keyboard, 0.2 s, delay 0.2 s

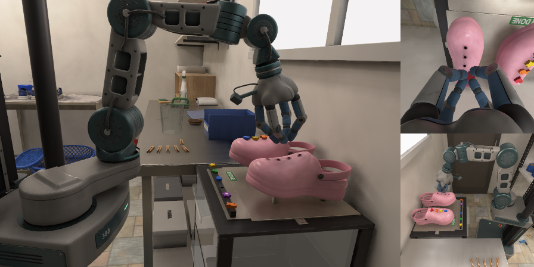R 221 182 641, 34 94 1, 51 -19 84, 9, tips 0 -11 156, 21 0 159, 0 17 157, -13 0 155. Base. Camera 366, 1 27 96, 100 -3 0

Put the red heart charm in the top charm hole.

> d5 f1 s1 x9 index 0 1 0 ring 0 1 0
